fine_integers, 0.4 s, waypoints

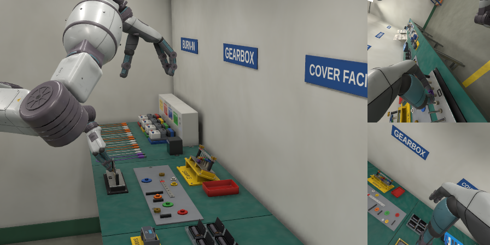R 630 -290 539, 0 0 -100, 100 0 0, 119, tips 21 -14 152, 30 130 154, 6 130 155. L 582 230 85, 46 3 -88, 4 100 6, 4, tips 22 -41 153, 24 -75 155, 9 -56 78. Base. Camera 266 -1655 691, 32 92 -22, 94 -34 -2
62955,-28967,53913,-22215,-22197,-39,11900,2126,-1356,15191,2995,12957,15361,573,13025,15452,58179,22978,8467,803,26574,689,356,2208,-4128,15316,2369,-7486,15510,883,-5562,7807,0,0,0

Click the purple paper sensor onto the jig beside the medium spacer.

63003,-28970,53890,-22215,-22200,-29,11900,2124,-1353,15192,2996,12954,15362,572,13022,15453,58199,22964,5861,837,26594,653,0,2348,-4966,15113,2534,-6575,15204,882,-5567,7802,7,12,-1
